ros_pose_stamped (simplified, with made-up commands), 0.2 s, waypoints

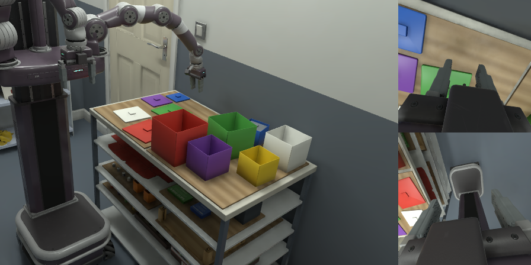R 347 -19 1139, 0 0 -100, 0 -100 0, 94. L 160 739 914, -2 16 -99, 99 12 0, 46. Base. Camera 1529 -547 1619, -63 62 -46, 66 74 9
right_pose: {position: {x: 0.3475, y: -0.0190, z: 1.1390}, orientation: {x: 1.000, y: 0.000, z: 0.000, w: 0.001}}
right_gripper: {position: 0.0940}
left_pose: {position: {x: 0.1597, y: 0.7386, z: 0.9141}, orientation: {x: -0.662, y: -0.745, z: -0.053, w: 0.061}}
left_gripper: {position: 0.0455}
base: {forward: 0.0000, left: 0.0000, turn_left: 0.000}

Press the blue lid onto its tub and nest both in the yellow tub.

right_pose: {position: {x: 0.3469, y: -0.0194, z: 1.1392}, orientation: {x: 1.000, y: 0.000, z: 0.000, w: 0.001}}
left_pose: {position: {x: 0.1591, y: 0.7384, z: 0.9142}, orientation: {x: -0.659, y: -0.748, z: -0.055, w: 0.061}}
base: {forward: -0.0681, left: -0.0025, turn_left: 0.000}
